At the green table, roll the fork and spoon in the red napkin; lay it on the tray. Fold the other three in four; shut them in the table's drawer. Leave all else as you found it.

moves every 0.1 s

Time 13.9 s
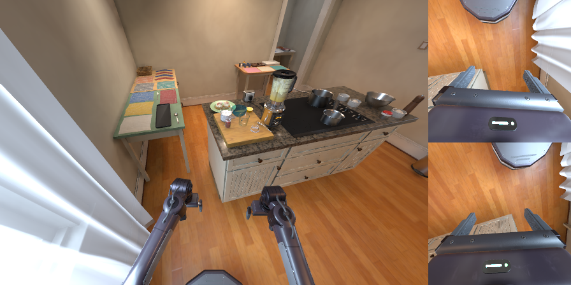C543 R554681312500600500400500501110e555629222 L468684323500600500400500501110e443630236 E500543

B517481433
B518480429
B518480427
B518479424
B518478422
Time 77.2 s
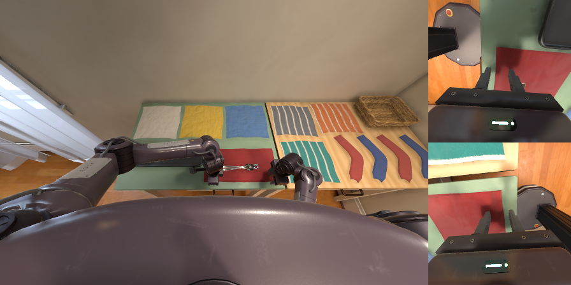C560 R574686301500600500500500400041e551622221 L498686301500600500501500600040e427598293 E500560

R499501499 L500501499
R499504499 L500504499
R500507499 L499506499
R500508498 L499508498
R500508498 L499509498
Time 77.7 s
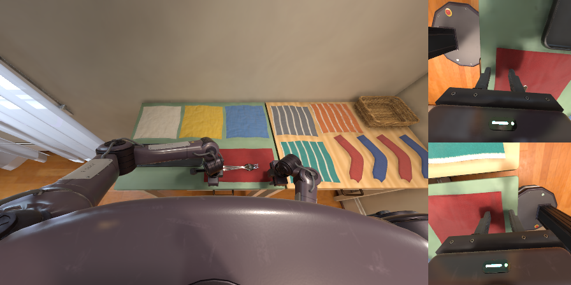C560 R574690301500600500500500400041e555622220 L498690301500600500501500600040e427599293 E500560

R499509498 L499509498
R499507499 L500507499
R500504499 L500504499
L499502499
hold
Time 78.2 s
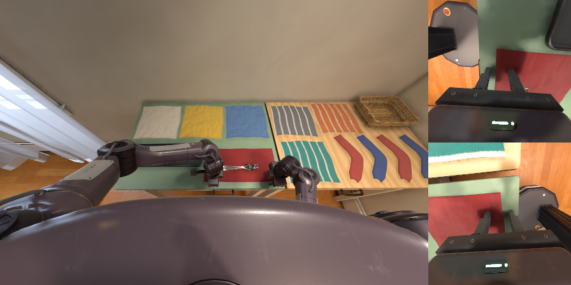C560 R574692301500600500500500400041e559622219 L498692301500600500501500600040e428599292 E500560

hold
R499502498500500500493 L499501499499499500494
hold
hold
hold
hold
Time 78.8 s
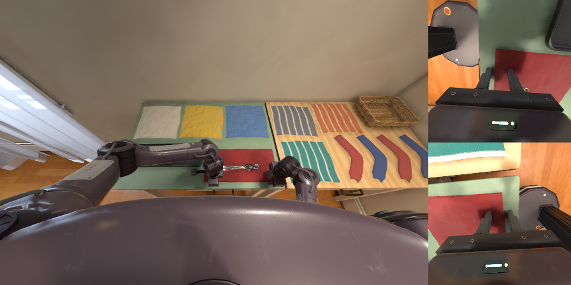C560 R574692301500600501500501400034e560622219 L498692301500600500500500600034e428599292 E500560

R500502498
R500502499499500500493 L499501499500500500493
R500502500 L499501500
R499502501499500500493 L499501502500500501493
R499502502 L499501503
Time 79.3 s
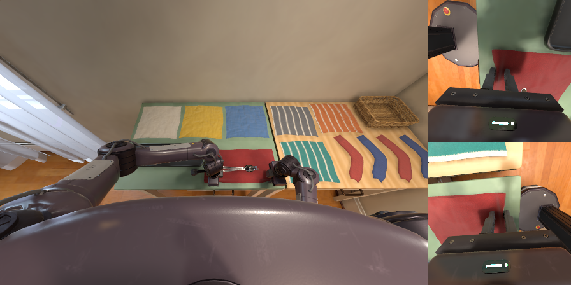C560 R574692302500600501500501400020e560622220 L498692302500600500500500600020e428599293 E500560

R499502502499500500494 L499501502499500500494
R499502503 L499501503
R500502502500500500495 L499501503500500500495
R500502503 L499501504
R500502502 L499501503
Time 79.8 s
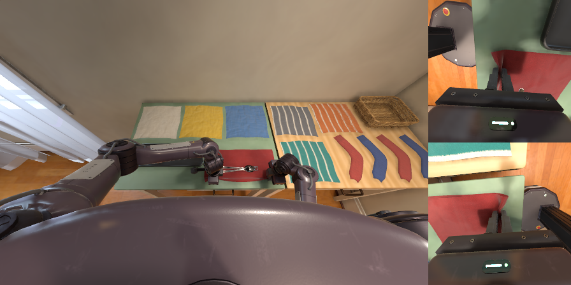C560 R574692304500600501500501400008e560622221 L498692304500600500500500600009e429599293 E500560

R499502503 L499501503
R499502503 L499501504
R500502503 L499501504
R500502502
L500501501500500500495
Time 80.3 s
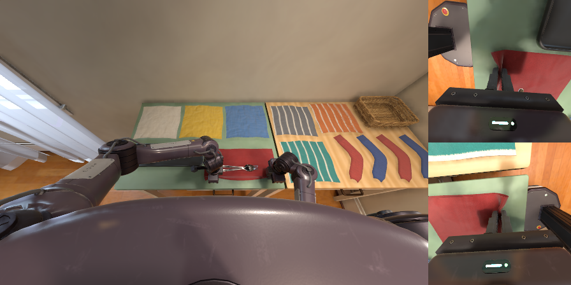C560 R574692305500600500500500400008e560623223 L498692305500600500500500600009e429599293 E500560

hold
hold
hold
hold
hold
hold
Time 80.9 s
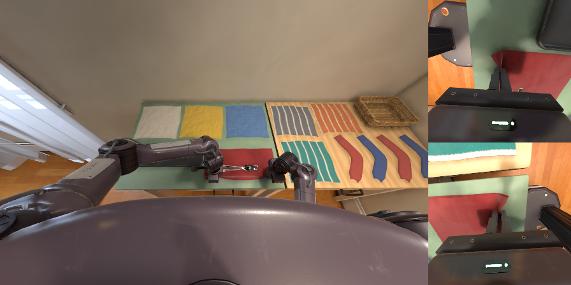C560 R574692305500600500500500400008e560623223 L498692306500600500500500600003e429599293 E500560

Le502494505
L499501500500500500490e505485513
Le507480518
L500501499e509478518
Le511477517
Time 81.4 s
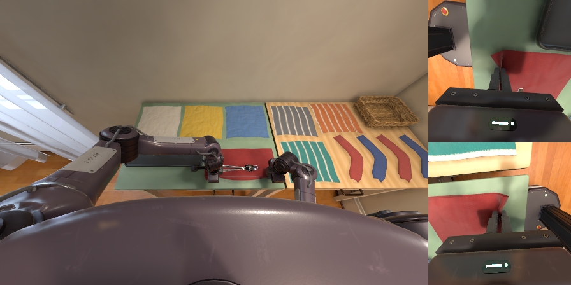C560 R574692305500600500500500400008e560623223 L499693306500600500500500600003e432591300 E500560

Le513477516
L499501499e514477515
Le516475514
Le516478511
R500499500499500500500 L499499500499500500500
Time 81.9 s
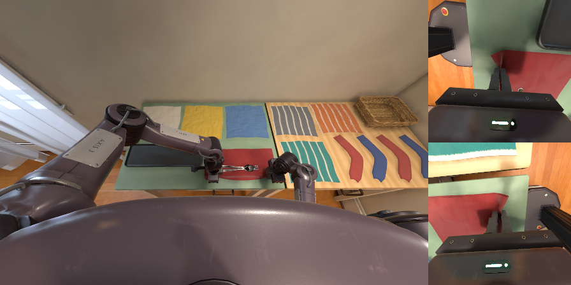C560 R574692305500600500500500400008e560623223 L498693306500600500500500600003e439578308 E500560

R500497501498500500500 L499496501498500500500
R500492502497500500495 L499492502497500500500
R499489502496500500500 L498489502496500500500e500491503
R499488503495500500500 L498489502495500500500
R500489503495500499500 L499490503495500500500
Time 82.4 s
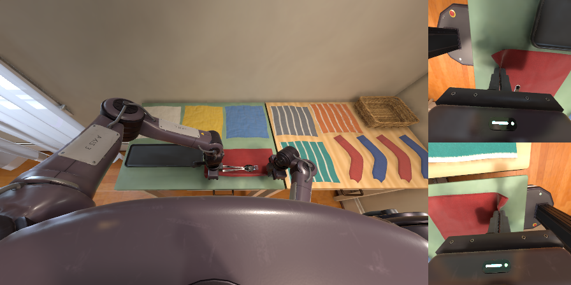C560 R574688307499600493500493400003e553624229 L498688307500600492500508600003e439574309 E500560

R500491504494500499500 L498491504494500500500
R500492505494500500500 L498492505494500500500
R500493507493500500500 L498494507493500500500
R500494507492500500500 L498494508492500500500
R500495508492500499500 L498495508492500501500
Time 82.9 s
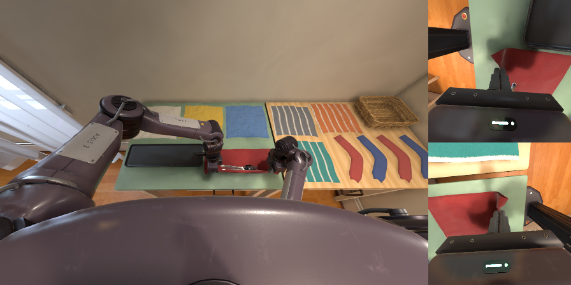C561 R574685310499598479500479402003e548624241 L498684311500598479500521598003e440572309 E500560

R500496508492500499500 L499496507492500501500
R501497507492500500500 L499498506492500500500
R500498507492500500500 L498500507492500500500
R500500507492500499500 L498501507491500500500
R500500507492500499500 L499500507491500500500
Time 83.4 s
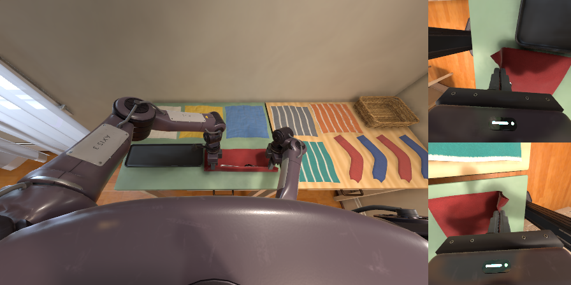C561 R574684315500593464500464407003e550622252 L498684315500593463500537593003e447574308 E500560

R500501507492500500500 L498501506492500501500
R500501506492500500500 L498502505493500501500
R500503505493500499500 L498504505494500500500
R500505504495499499500 L498505505495500500500
R500505503496500500500 L498506503495500500500e531510486
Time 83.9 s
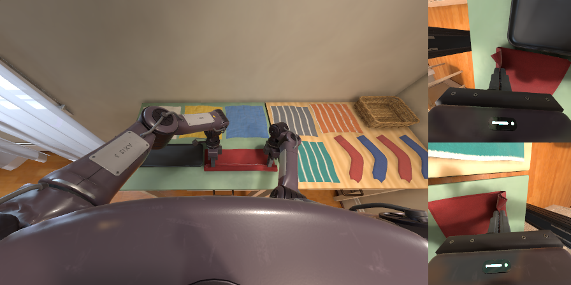C561 R574686318499588452500452412003e555620261 L498686319500587451500549587003e461578304 E500560

R500504502497500500500 L498504502e526510488
R500502501 L499501501499501500500e515506491
Le507502496
hold
hold
